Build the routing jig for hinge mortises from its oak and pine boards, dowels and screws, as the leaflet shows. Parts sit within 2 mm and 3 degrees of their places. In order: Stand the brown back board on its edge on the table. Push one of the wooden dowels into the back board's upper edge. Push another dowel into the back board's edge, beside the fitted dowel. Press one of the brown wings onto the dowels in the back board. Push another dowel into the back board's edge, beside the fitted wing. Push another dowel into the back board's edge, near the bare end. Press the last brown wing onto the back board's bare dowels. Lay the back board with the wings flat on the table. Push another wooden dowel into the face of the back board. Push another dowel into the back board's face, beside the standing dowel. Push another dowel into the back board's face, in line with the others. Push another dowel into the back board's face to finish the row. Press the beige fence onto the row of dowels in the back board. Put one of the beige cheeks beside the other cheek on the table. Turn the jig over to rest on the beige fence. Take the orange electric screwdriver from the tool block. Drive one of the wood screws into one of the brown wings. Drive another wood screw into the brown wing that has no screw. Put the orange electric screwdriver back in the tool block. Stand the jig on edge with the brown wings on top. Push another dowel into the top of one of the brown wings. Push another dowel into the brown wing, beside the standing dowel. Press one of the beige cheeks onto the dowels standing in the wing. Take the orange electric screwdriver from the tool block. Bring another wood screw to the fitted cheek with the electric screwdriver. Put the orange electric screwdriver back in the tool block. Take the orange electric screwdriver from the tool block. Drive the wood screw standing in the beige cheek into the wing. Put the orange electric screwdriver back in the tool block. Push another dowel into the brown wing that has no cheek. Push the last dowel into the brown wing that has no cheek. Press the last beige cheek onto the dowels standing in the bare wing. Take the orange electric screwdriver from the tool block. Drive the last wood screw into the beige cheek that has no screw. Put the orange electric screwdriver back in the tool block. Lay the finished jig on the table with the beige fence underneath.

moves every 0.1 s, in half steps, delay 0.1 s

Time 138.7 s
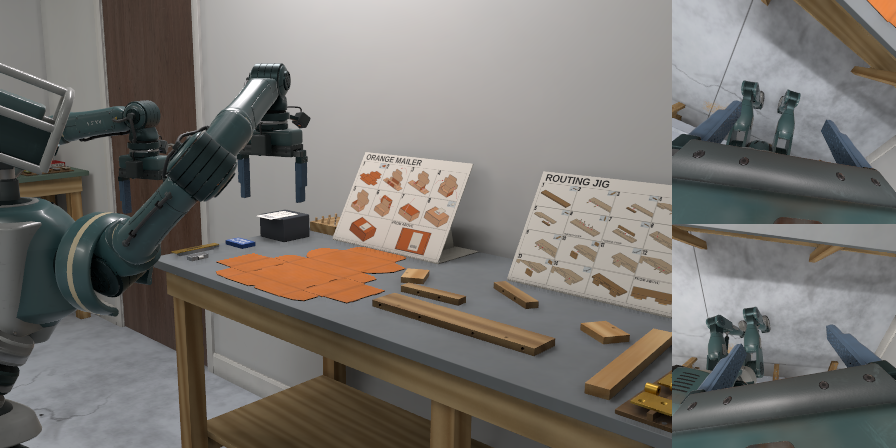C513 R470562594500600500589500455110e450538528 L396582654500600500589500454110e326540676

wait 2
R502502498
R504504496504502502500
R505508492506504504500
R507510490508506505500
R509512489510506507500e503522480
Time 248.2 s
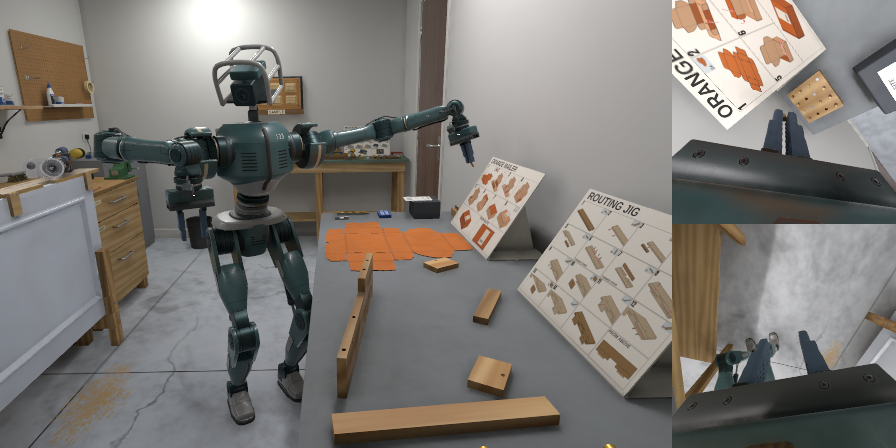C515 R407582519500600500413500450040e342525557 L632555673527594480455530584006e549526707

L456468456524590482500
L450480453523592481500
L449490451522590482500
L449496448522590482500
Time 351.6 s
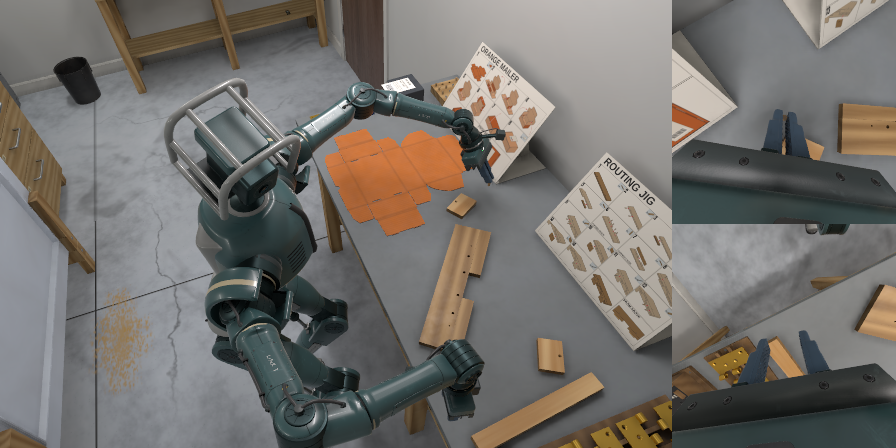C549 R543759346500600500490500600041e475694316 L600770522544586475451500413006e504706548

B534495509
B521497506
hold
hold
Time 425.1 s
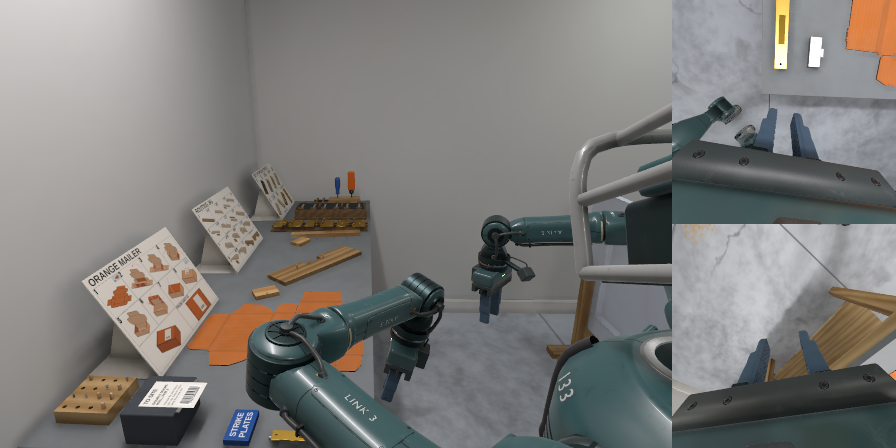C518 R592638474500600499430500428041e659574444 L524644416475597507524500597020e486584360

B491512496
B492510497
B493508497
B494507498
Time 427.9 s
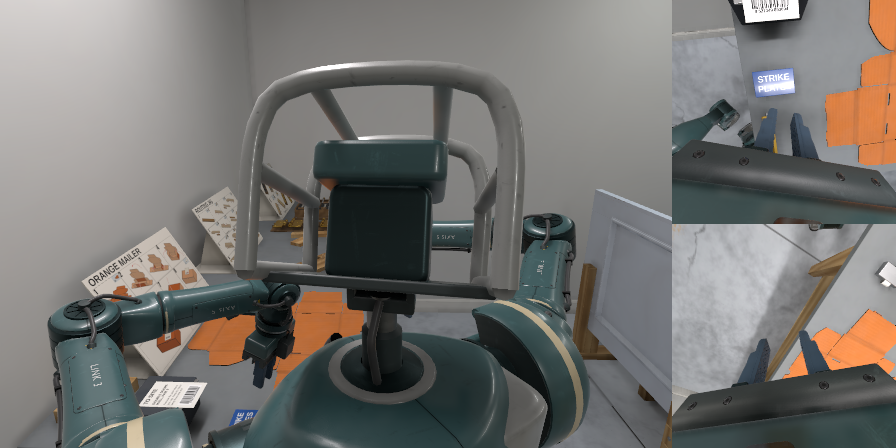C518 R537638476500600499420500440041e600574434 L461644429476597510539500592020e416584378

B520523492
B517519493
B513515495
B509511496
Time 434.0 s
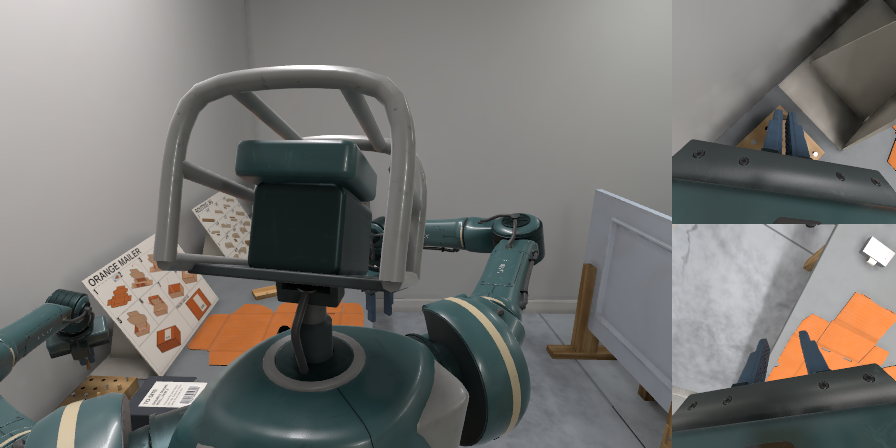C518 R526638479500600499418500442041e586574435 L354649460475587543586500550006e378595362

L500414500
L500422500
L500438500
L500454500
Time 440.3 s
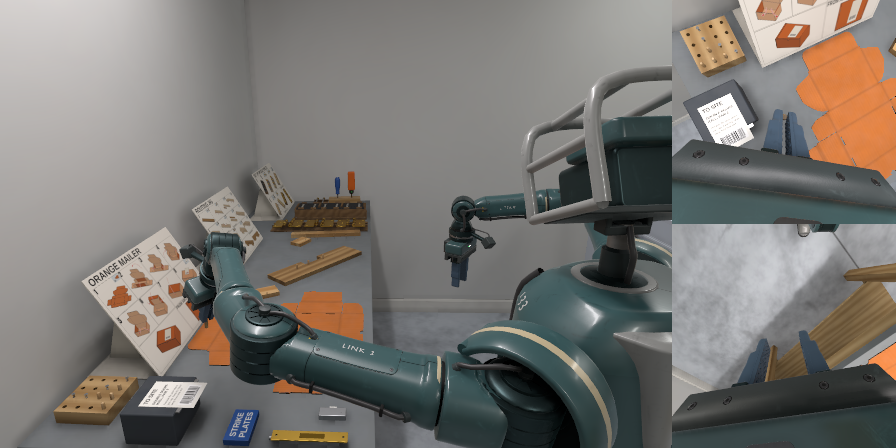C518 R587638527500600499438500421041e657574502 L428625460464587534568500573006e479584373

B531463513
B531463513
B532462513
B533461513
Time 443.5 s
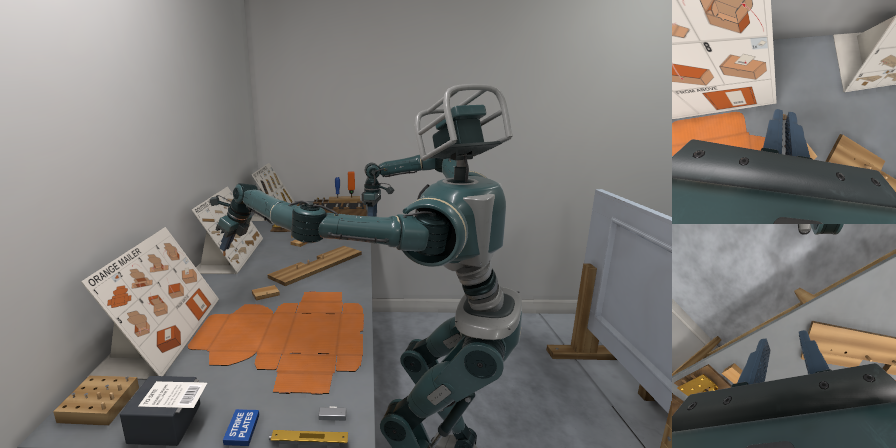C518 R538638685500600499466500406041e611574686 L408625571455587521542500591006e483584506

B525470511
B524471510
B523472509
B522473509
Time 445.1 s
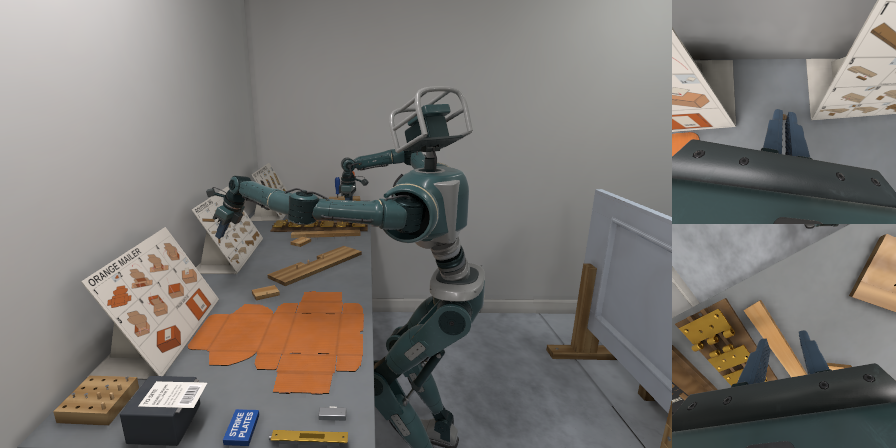C518 R513638729500600499475500403041e587574735 L395625603453587517533500594006e477584544

B506493502
B505495502
B503496502
hold
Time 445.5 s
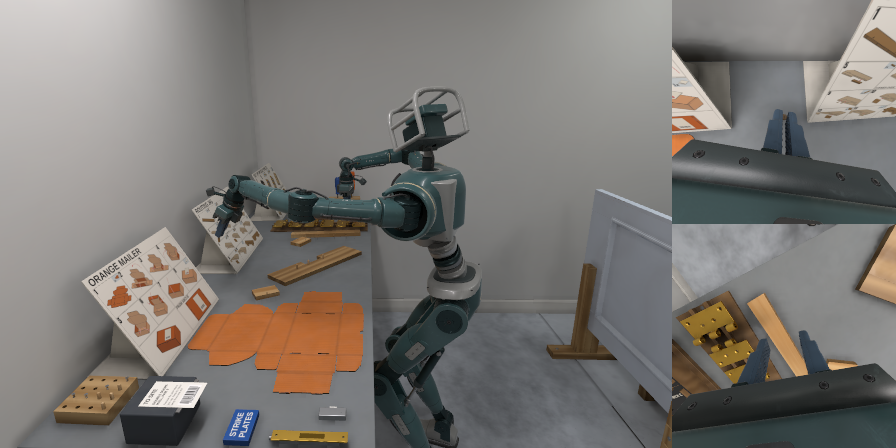C518 R511638733500600499476500403041e585574739 L394625606453587516532500595006e476584548

hold
hold
hold
hold
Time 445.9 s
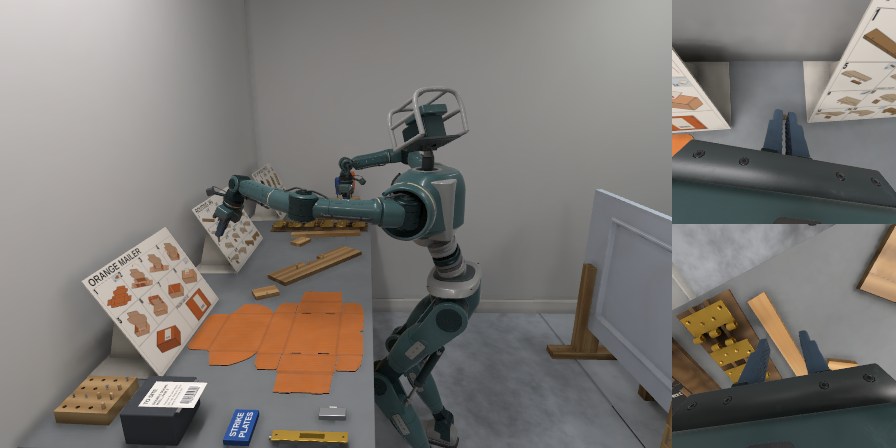C518 R511638733500600499476500403041e585574739 L394625606453587516532500595006e476584548

L524506513
L549510528
L571516540500498500500
L585518549
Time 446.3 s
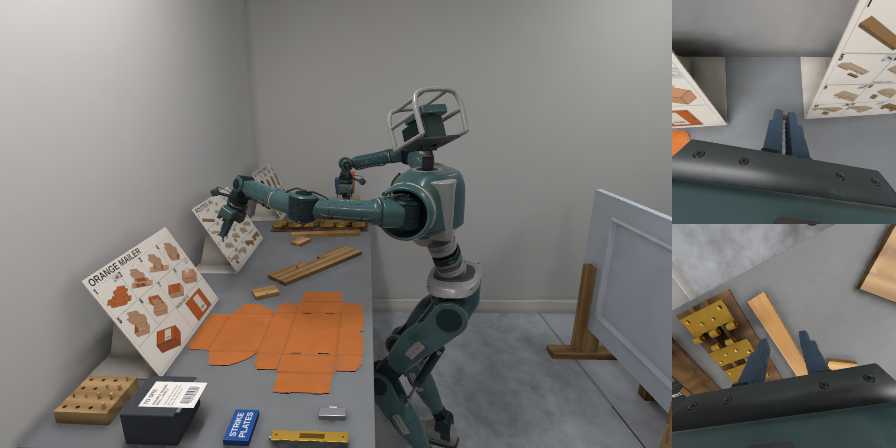C518 R511638733500600499476500403041e585574739 L399626609453587516532500595006e477584546

L592522553
L593522552499498499500
L595524553
L593522555
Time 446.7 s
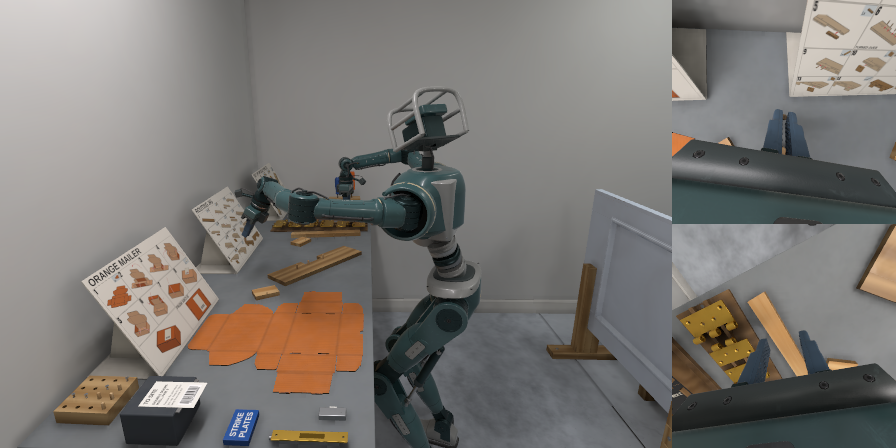C518 R511638733500600499476500403041e585574739 L415629618452587516531500595006e477584544

L595522556500498500500
L595522553
L595522553
L593522555501498499500
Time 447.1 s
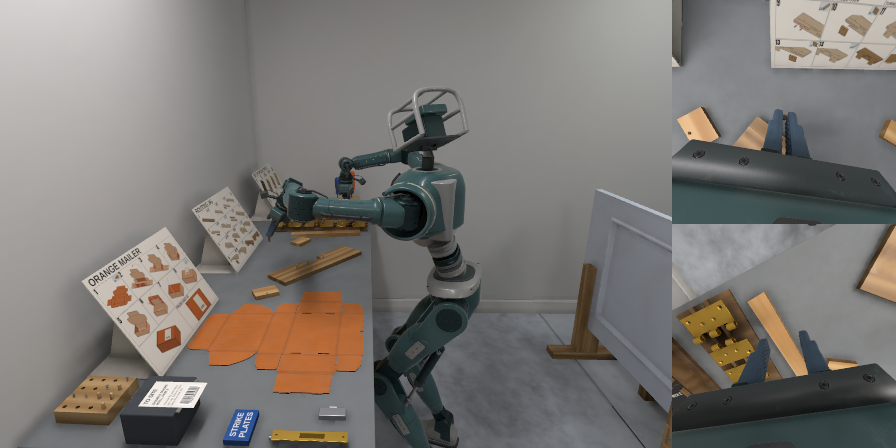C518 R511638733500600499476500403041e585574739 L437634631452586514529500596006e476584549

L593522555
L593522555499498499500
L593522555
L592522553
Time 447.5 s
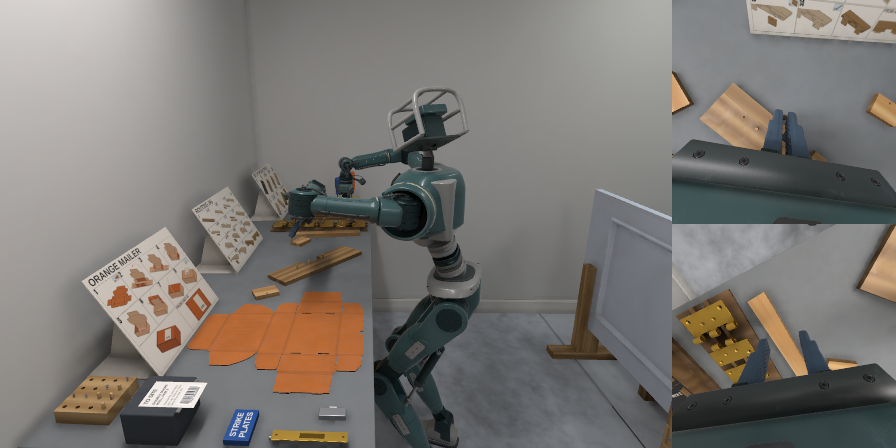C518 R511638733500600500476500403041e585574739 L454638641452587514528500596006e475585561

L595522553500498500500
L596522555
L595522553
L591526552
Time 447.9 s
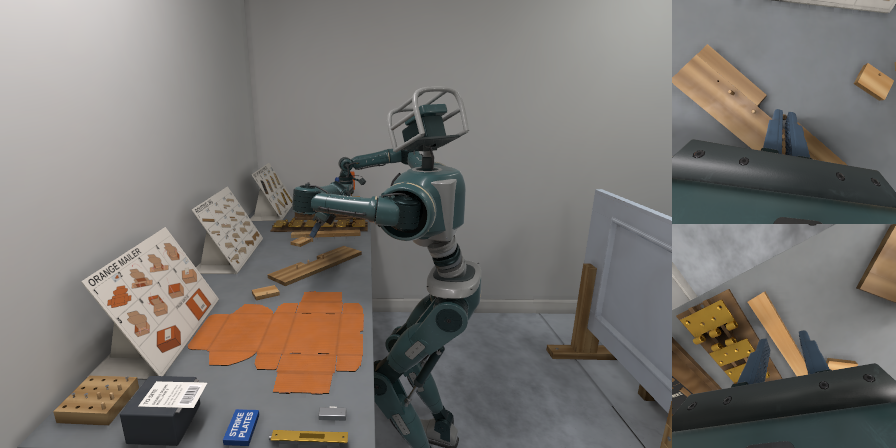C518 R511638733500600500476500403041e585574739 L477643654452587513527500596006e477586577

L574538543501498499500
L557554534
L532556519
L515550507500500500500
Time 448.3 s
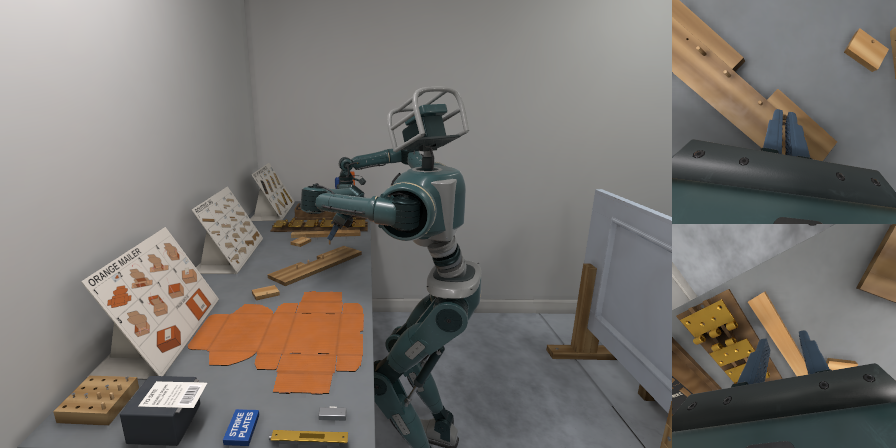C518 R511638733500600500476500403041e585574739 L492651664452587513525500597006e482591592

L504530502
hold
hold
hold
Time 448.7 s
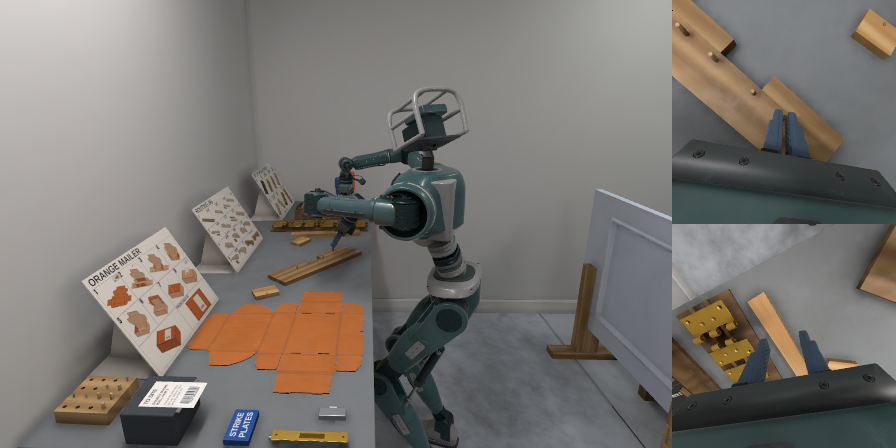C518 R511638733500600499476500403041e585574739 L494658665452587513525500597006e483595595

hold
L500508500
L501518501
L503520500
L500516500
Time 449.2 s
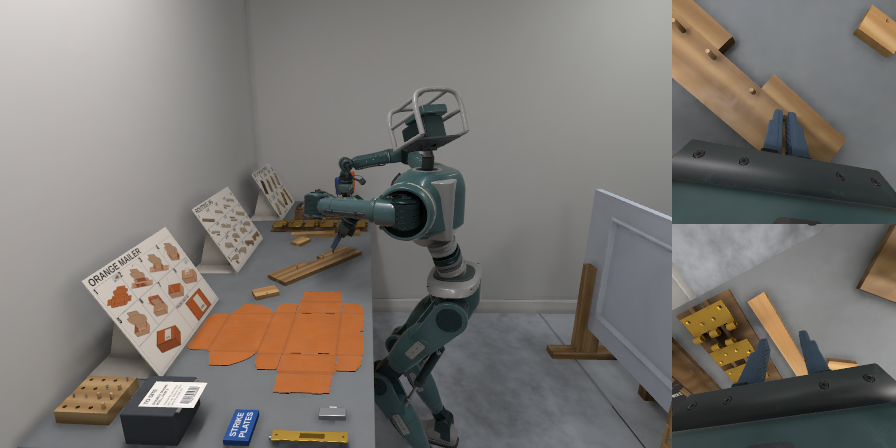C518 R511638733500600499476500403041e585574739 L495660665452587513525500597006e483595595

L497512500
L496508501
L496506501
L497508500
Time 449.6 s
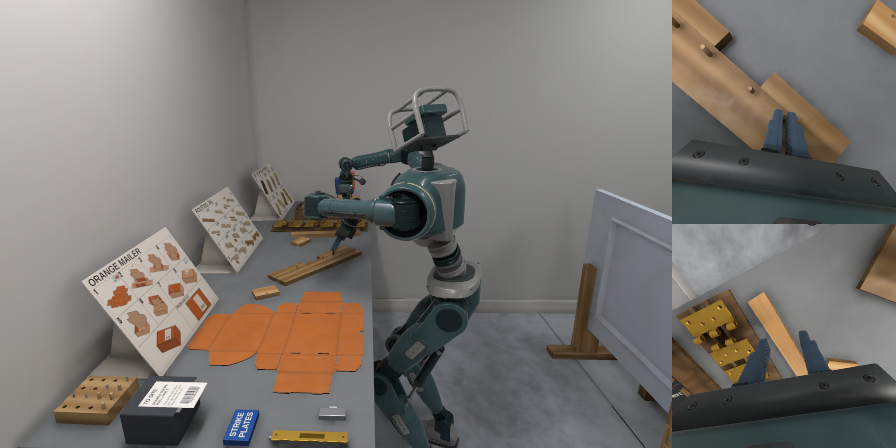C518 R511638733500600499476500403041e585574739 L494663665452587513526500597006e483597595

L499510499
L499510499
L497508500
hold
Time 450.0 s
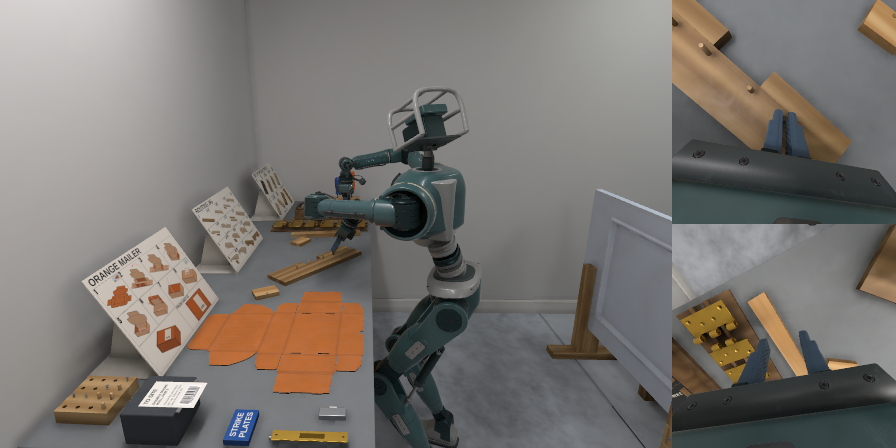C518 R511638733500600499476500403041e585574739 L494664665452587513526500597006e483597595

hold
L497510500
L497516500
L497520500
L497522500
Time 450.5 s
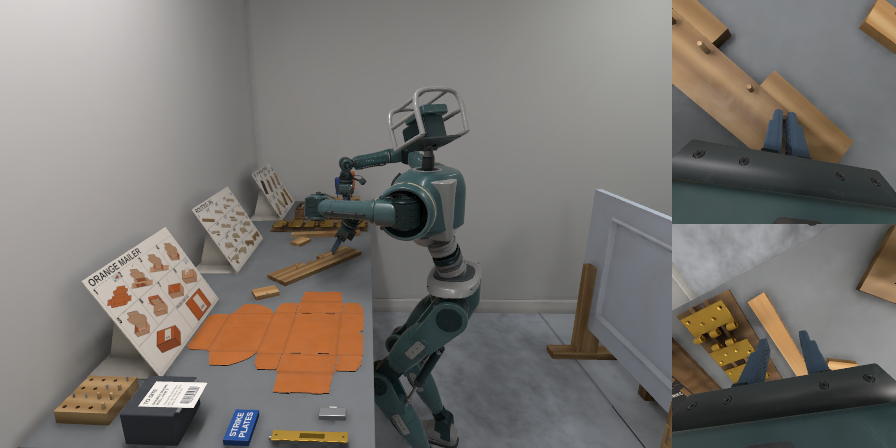C518 R511638733500600500476500403041e585574739 L494664665451586513526500597006e484598595

L497524500
L497526500
hold
hold
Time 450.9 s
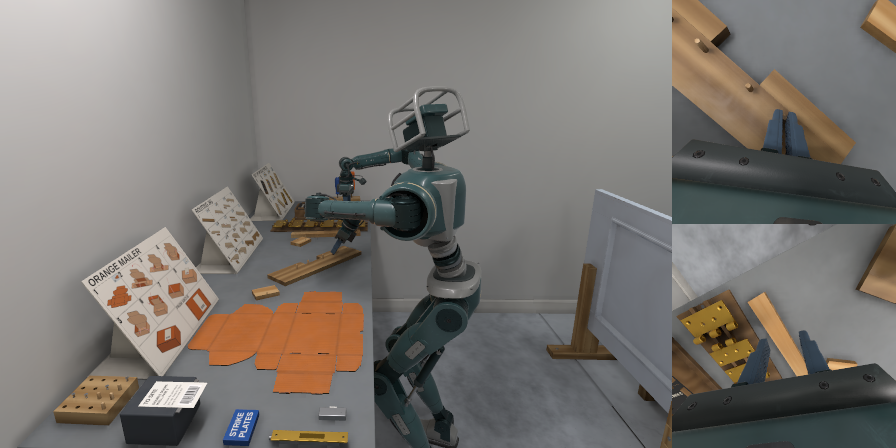C518 R511638733500600500476500403041e585574739 L494666665450586513525500597007e484599596

L499512499
L497502500
hold
hold
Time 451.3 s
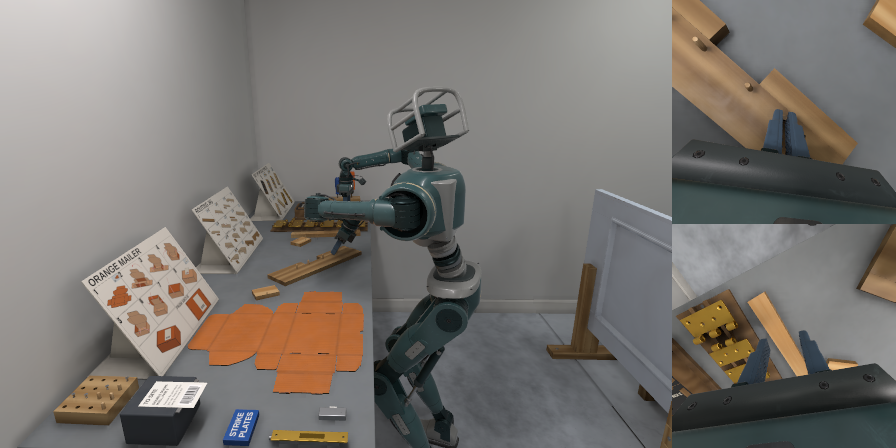C518 R511638733500600499476500403041e585574739 L494666665452587513526500597006e484599596

hold
hold
L500498500500500500514
hold
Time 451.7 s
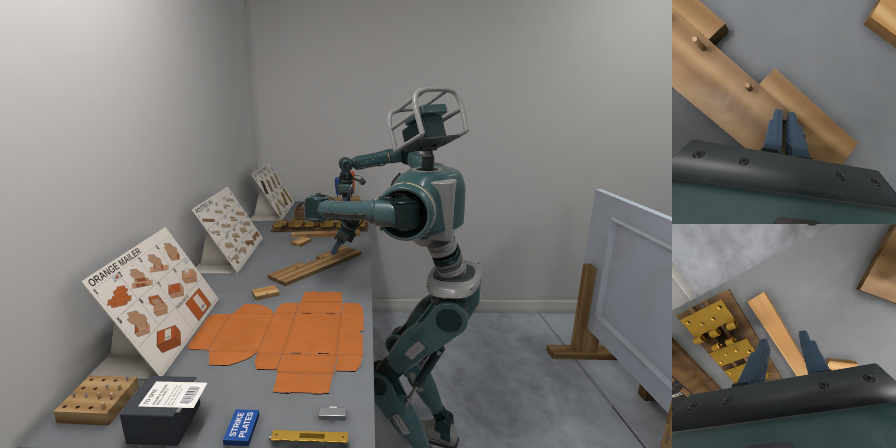C518 R511638733500600499476500403041e585574739 L494666665452587513526500597007e484599595

L500500500
hold
L500498500
L500482500
L500468500499500499500
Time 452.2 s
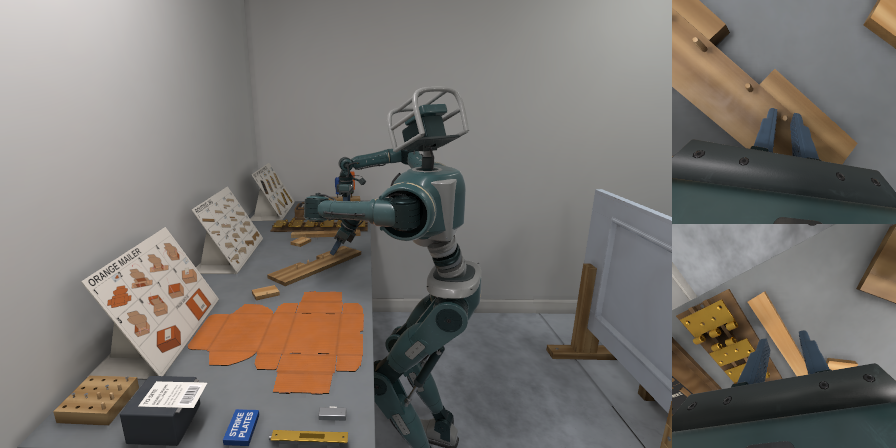C518 R511638733500600499476500403041e585574739 L494666665452587513526500597020e484599595

L499474493496500487500
L498490486494500473500
L495498483492500466500
L496500484491500467500
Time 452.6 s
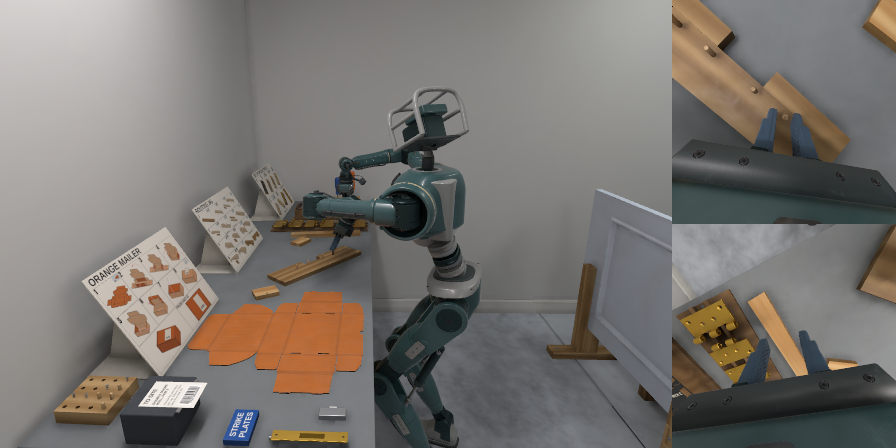C518 R511638733500600499476500403041e585574739 L494661663460591511526500597020e482596592

L499504490495500480500
L500510497
L500514500499500499500
L500516500
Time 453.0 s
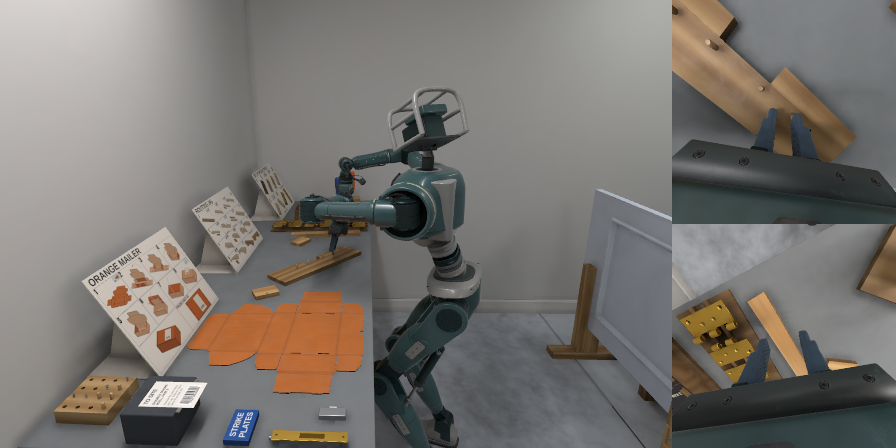C518 R511638733500600499476500403041e585574739 L493662661475597507526500597020e480598588

L500518500
L499522499
L499528499
L499534499
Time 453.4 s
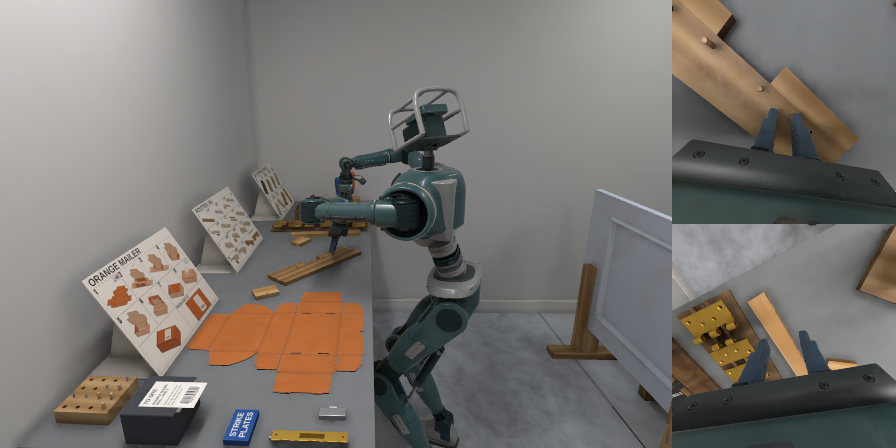C518 R511637733500600500476500403041e585574739 L493664661475596507526499597020e480599588

L499534499
hold
L497520497
L496508496
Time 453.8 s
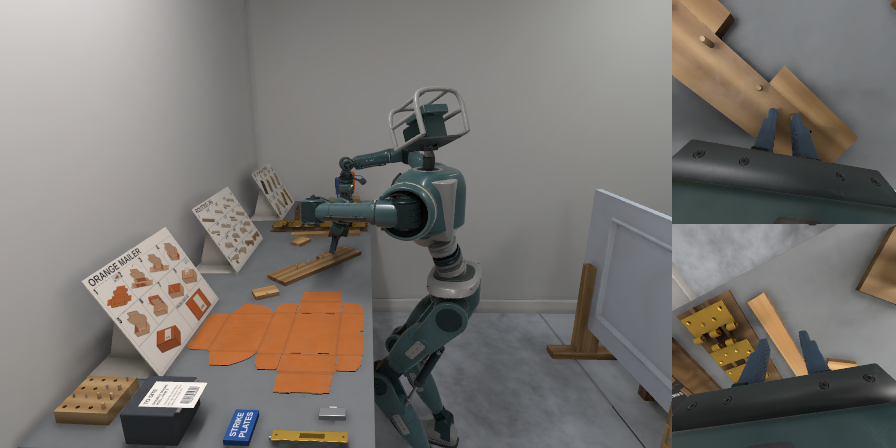C518 R511638733500600500476500403041e585574739 L494664662474596509526498597020e480599588

L497504497
hold
hold
hold
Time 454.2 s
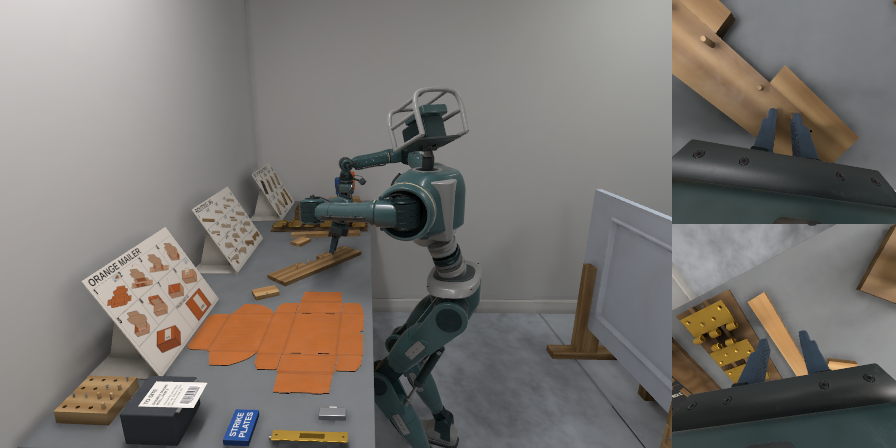C518 R511638733500600499476500403041e585574739 L494664661475597507526499597020e480599588

R493518510500492500523 L496480496497498500520
R484538521500484500500 L493454490499500499500
R478556532500478500500 L482438470499500496500
R477564533500474500500 L469444444497500494500
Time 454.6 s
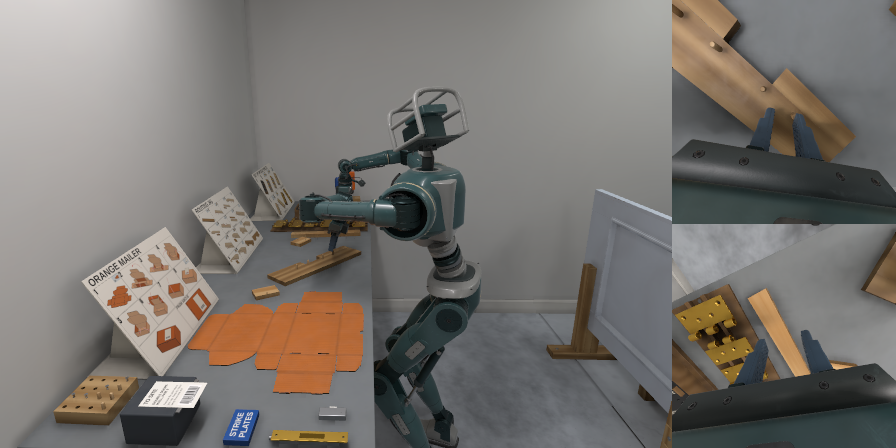C518 R509642735500600499482500402051e583575739 L493659660476597506525500597031e480596587

R479566528500474500500 L455458424499500493500
R485564519501478501500 L450476412499500493500
R493554510501484501500 L449484408499500493500
R498542504501492501500 L447486407496500493500
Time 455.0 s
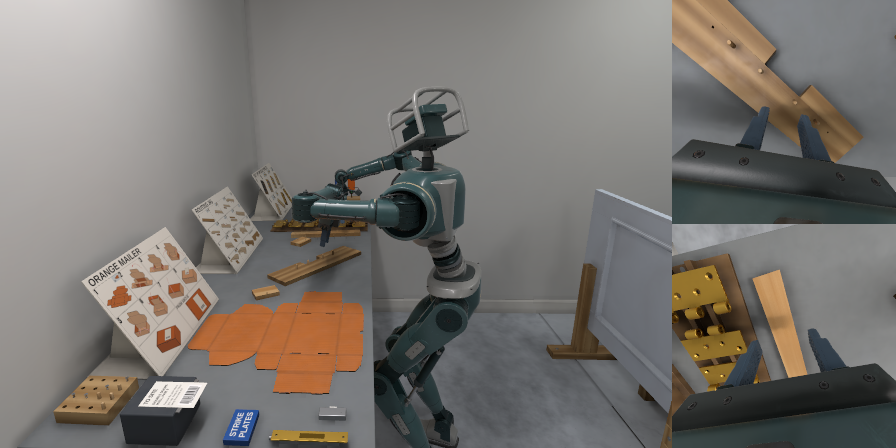C518 R505653740501600499497499400064e577581739 L486650648480598506526500597040e475592570

R500524500 L446484405496500493500
L449486408496500493500
R500500500500500500500 L447484407499500493500
L447486407499500493500
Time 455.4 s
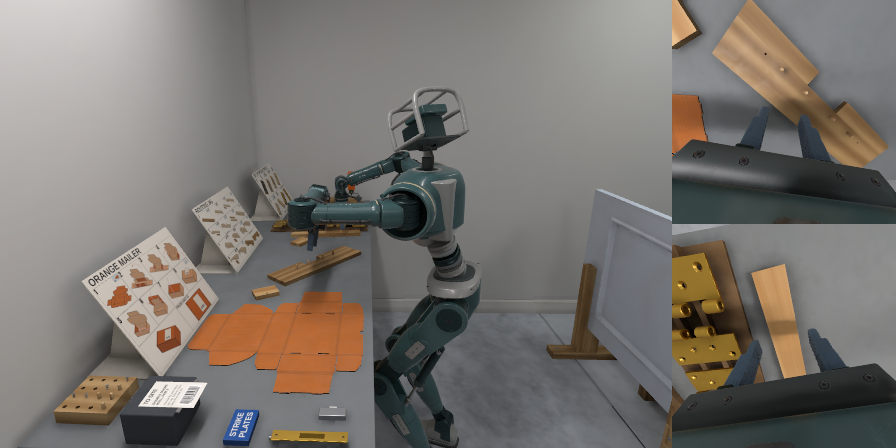C518 R505661741500600500503500400064e576583739 L475647628485599504526500597040e475591549

L446486408497500494500
L446484408496498493500
L447484410496498493500
L447484407496500493500
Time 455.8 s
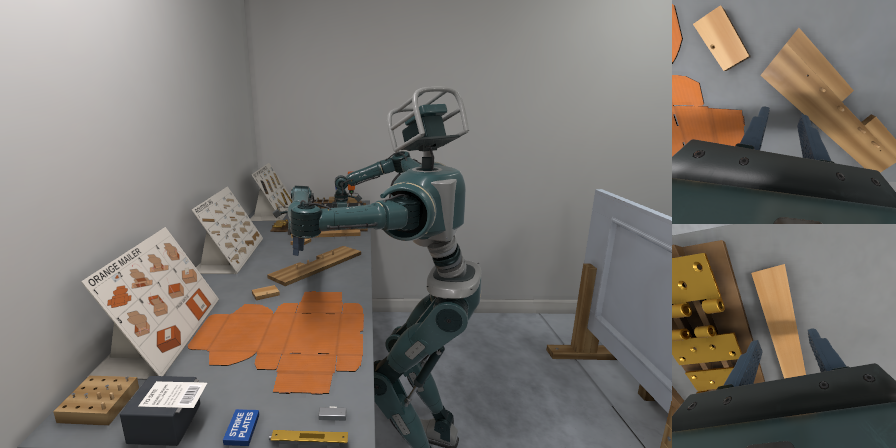C518 R505661741500600500503500400064e576583739 L464644609490599503526500597040e480591531

L447486407497500494500e531492440
L447486410499500493500
L451486414499500493500
L458488424497500494500
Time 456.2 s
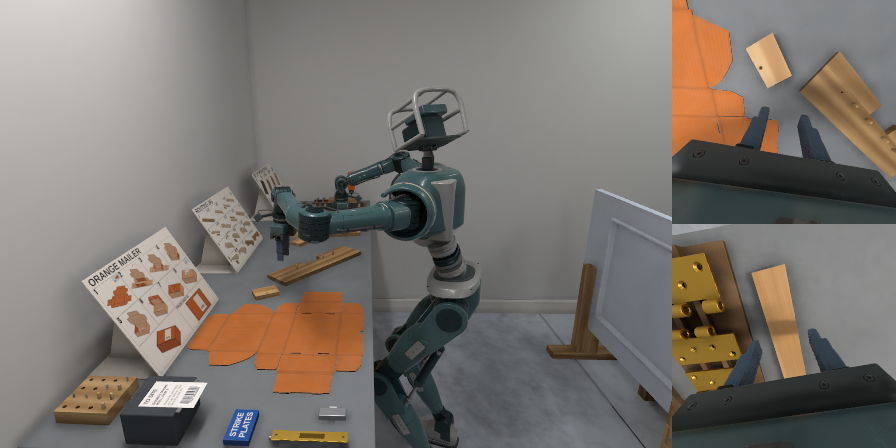C518 R505661741500600500503500400064e576583739 L453641589495600502525500597040e487590518

L463490438497500497500
L473492454497500497500
L485496476
L495498491
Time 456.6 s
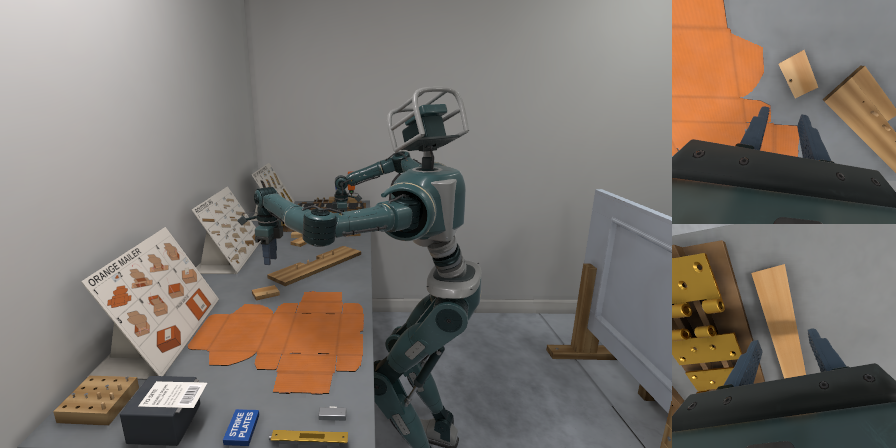C518 R505661741500600500503500400064e576583739 L444638573500600500526500597040e490590513

hold
hold
R472498499
R439496500e437496480
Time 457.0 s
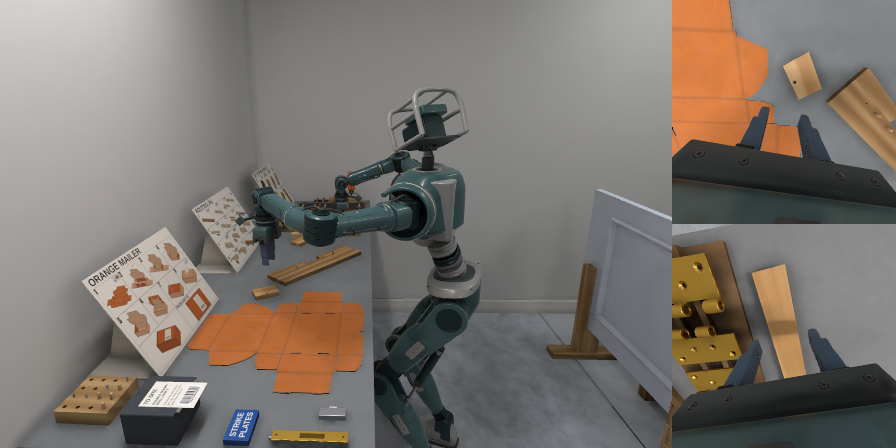C518 R504661741500600500503500400064e576583739 L444638572500600500526500597040e490590513

R410494498
R398498497
R411522496
R434546497500500500500
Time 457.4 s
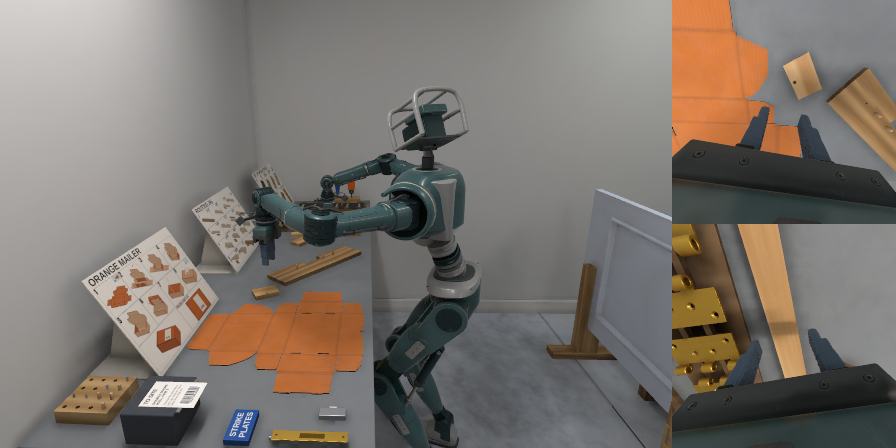C518 R486660741500600500503500400064e560584733 L444638572500600500526500597040e490590513

R466556499
R487552501
R499534501
hold
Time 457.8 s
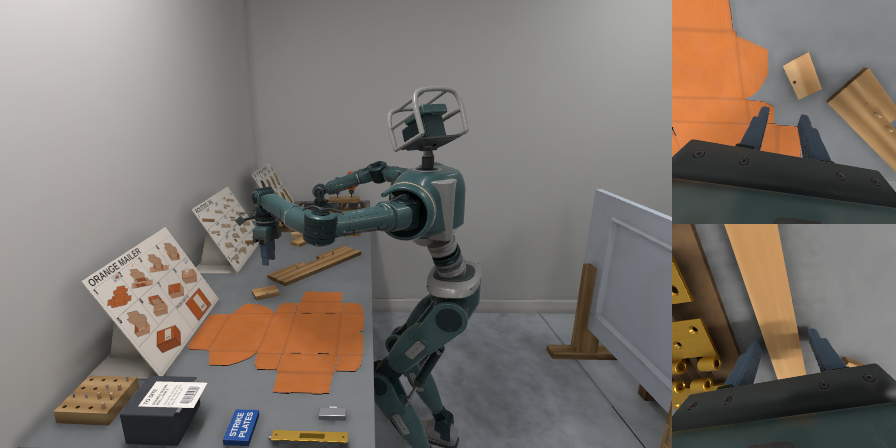C518 R479671740501600499503499400064e549592727 L444638572500600500526500597040e490590513

hold
R500498500500500500460
R500500500500500500460
R500500500500500500460
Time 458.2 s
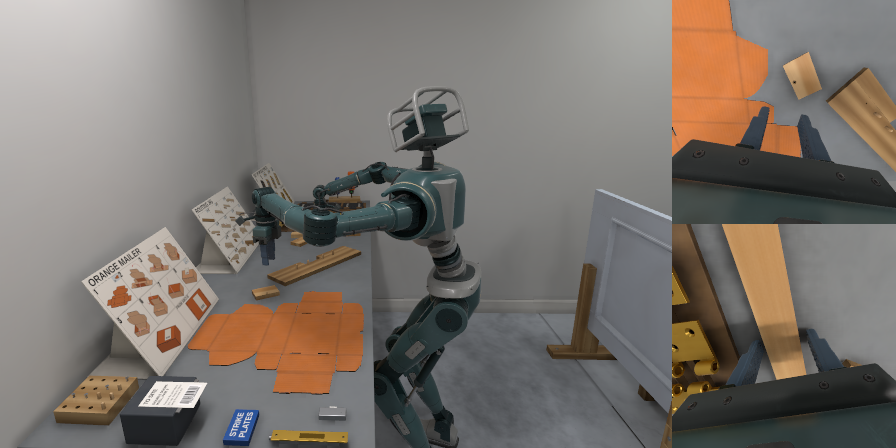C518 R479671740500600500503500400056e549593727 L444638572500600500526500597040e490590513

R500500500500500500460
R500500500500500500460
R500500500500500500490
R500500500500500500490
R500500500500500500490
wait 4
R500476500500502500500 L514496523504496504500
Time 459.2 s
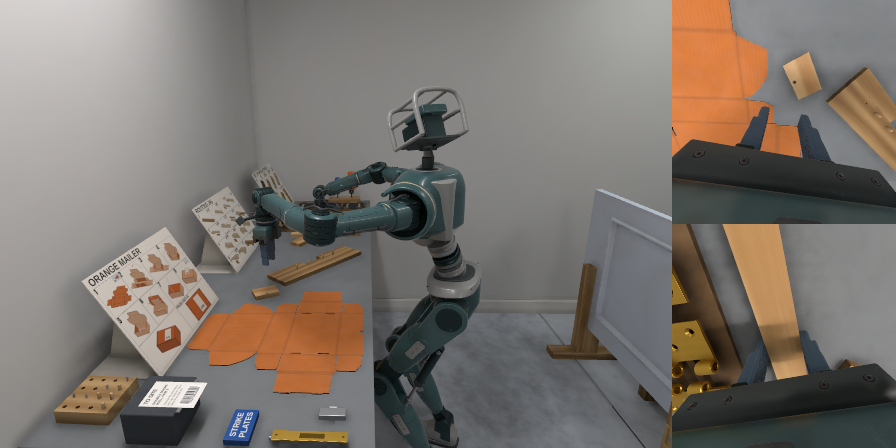C518 R479672740500600500503500400042e549593727 L444638572500600500526500597040e490590513

R500454500499504499500 L528490547508490509500
R501442499496514498500 L542484568512486513500
R500444494490528498500 L549482580515486516500
R499436487486540497500 L554482589517484517500
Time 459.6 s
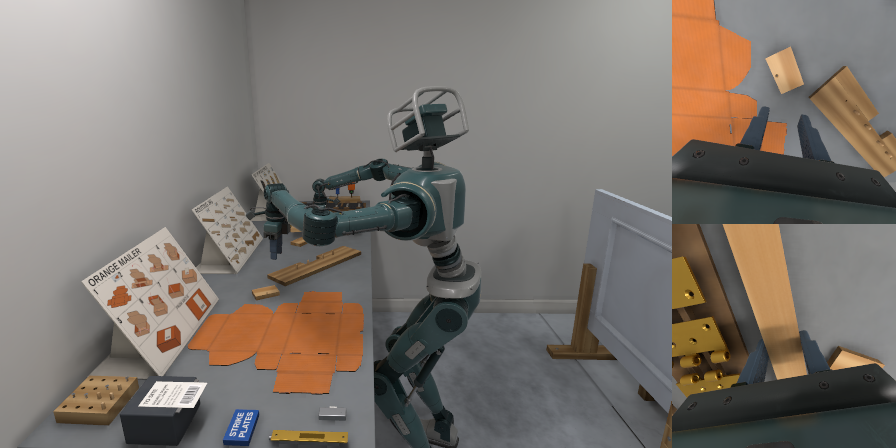C518 R479663740501600497495497400042e550589727 L450635583492599506518495598040e490590513

R498424480483548494500 L554480589518484519500e487490521
R498418474483554491500 L556480591519484517500e482484531
R495416469482556490500 L556478591519484517500
R495416466480554488500 L557480592519484515500
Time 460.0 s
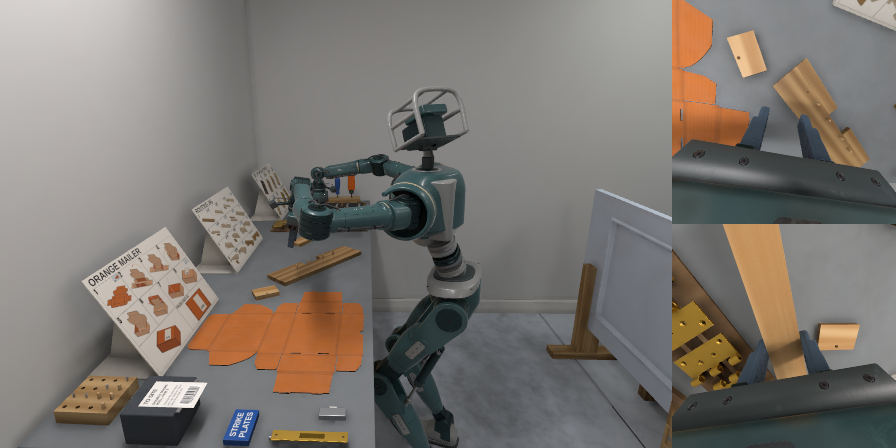C518 R479647736503599485460487409042e550584727 L461631602477596517508485599040e487588518

R495418466482554487500 L557478592522484515500
R494422462482554484500e486468480 L554478589522484515500
R494424453483552483500 L554478589522484515500
R492434442484552480500 L556478591522484515500
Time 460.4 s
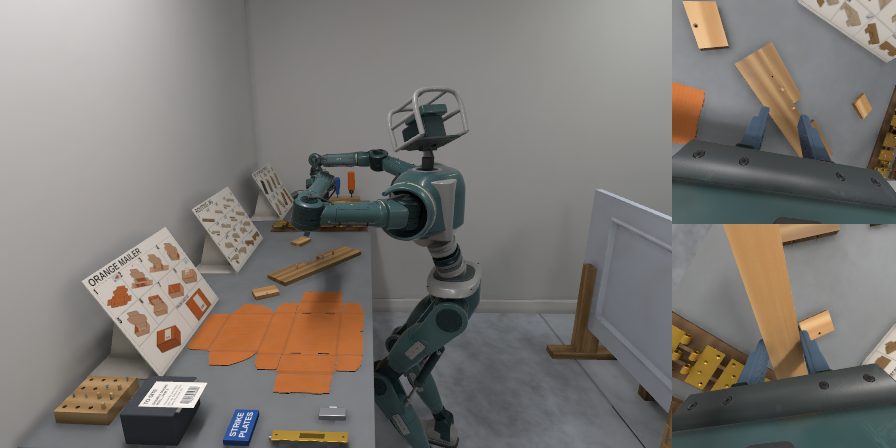C518 R478630728504595470426483435042e548578724 L473627621464589527499471596040e481585530

R490450432482552478500 L557478589522486515500
R488466420482550475500 L556478591524486513500e487478606
R487480413484548474500 L554478589524486513500
R487490411484548474500 L554478589525486512500
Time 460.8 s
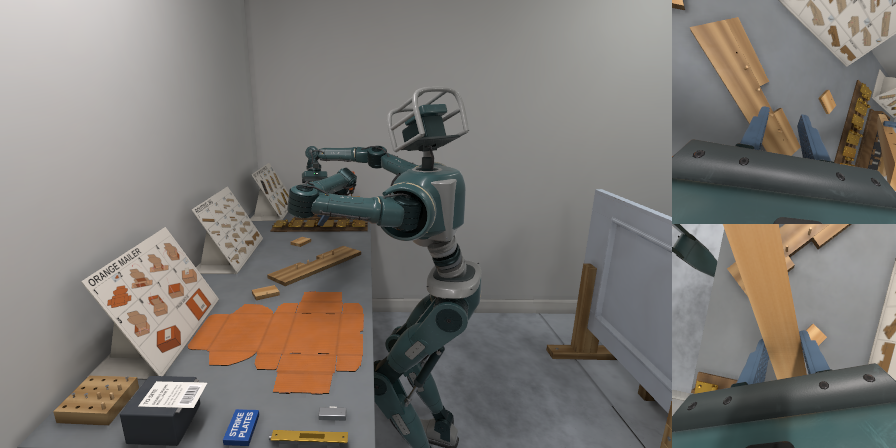C518 R476620713506590457406491468042e546574720 L485622641451579536493455589040e476581552

R485496412485550473500 L551482589524488511500
R487498411484548468500 L530498584522490512500
R485498409484548468500 L505516575521490510500
R485496409482546467500 L483526555515494507500
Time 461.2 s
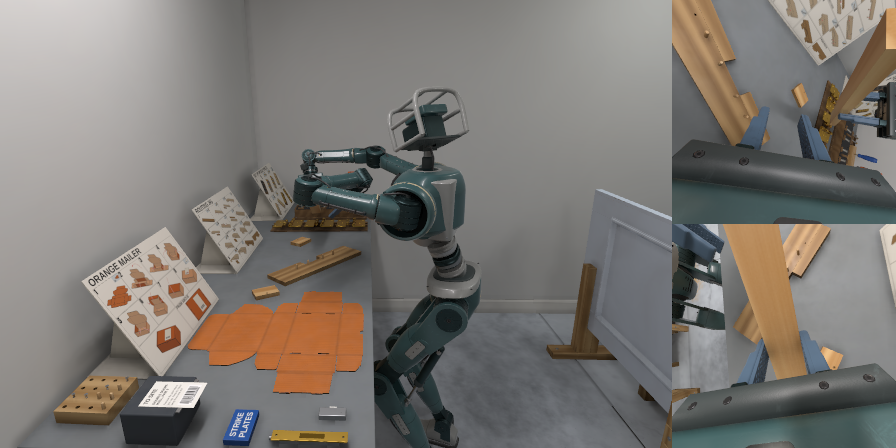C518 R473619696508584446400508499042e544573718 L493619657442569543491442581040e478579574

R485496412484544466500 L477526533508498503500
R485498412484542463500 L483518514
R484500410485542461500e478500477
R487506416485540461500e481504480
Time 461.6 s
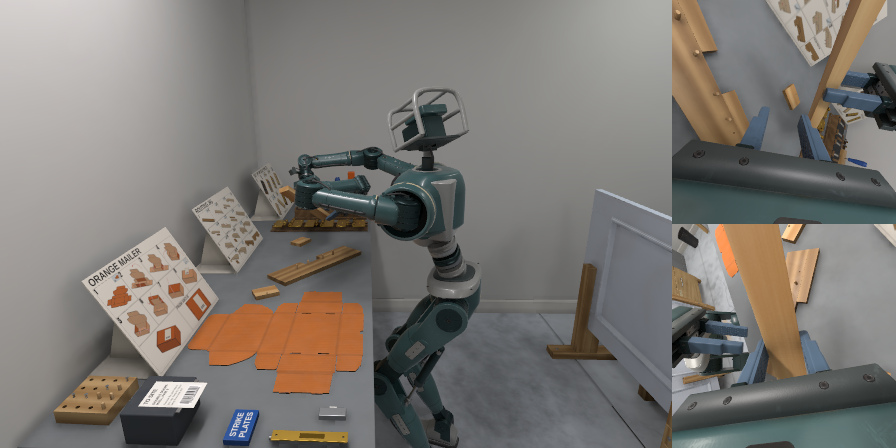C518 R470619675509574433413538530042e540574715 L489624665439564546490436576040e478583580

R489514422487536463500e483510483
R492524442488528470500e486516488
R494524464492520477500
R498516483496512487500
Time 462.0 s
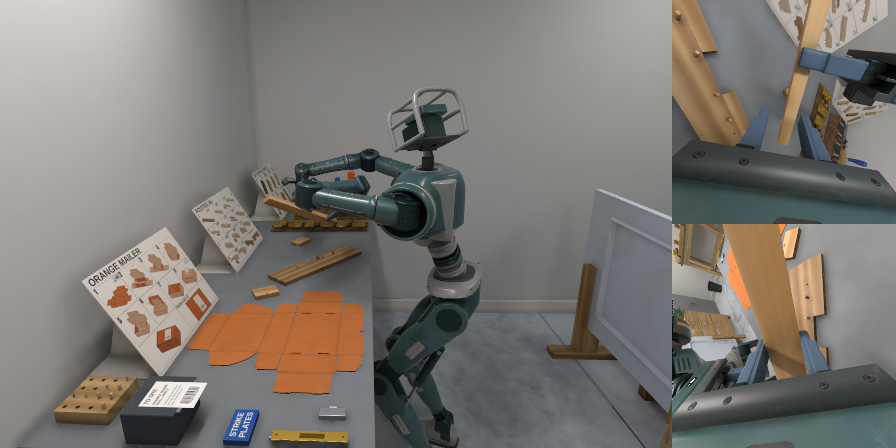C518 R468622661510565425434561545042e537576711 L489624665439564546490436576040e478583580

L500500500
hold
hold
L481486485
